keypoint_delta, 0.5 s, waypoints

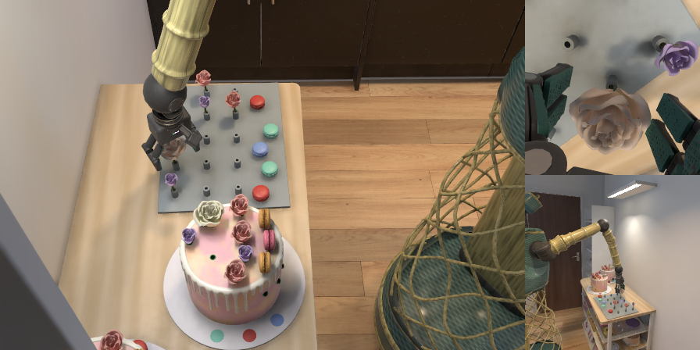R -208 1078 873, -6 99 14, -84 3 -55, 87. Camera 1169, 0 80 60, 100 0 0

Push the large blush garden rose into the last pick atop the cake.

R500500500490501493511500507
